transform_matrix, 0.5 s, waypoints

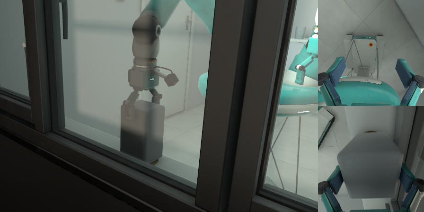R 428 -575 133, 0 0 -100, 70 -72 0, 96. L 433 -72 234, 0 0 -100, 0 -100 0, 96. Camera 1176 -646 393, -95 14 -29, 14 99 5
right matrix: 0.717 0.697 -0.002 0.428 0.697 -0.717 -0.005 -0.575 -0.005 0.002 -1.000 0.133; gripper: 0.096
left matrix: 1.000 0.000 -0.001 0.433 0.000 -1.000 -0.001 -0.072 -0.001 0.001 -1.000 0.234; gripper: 0.096

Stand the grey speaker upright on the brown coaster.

right matrix: 0.717 0.697 -0.002 0.410 0.697 -0.717 -0.005 -0.588 -0.004 0.002 -1.000 0.187
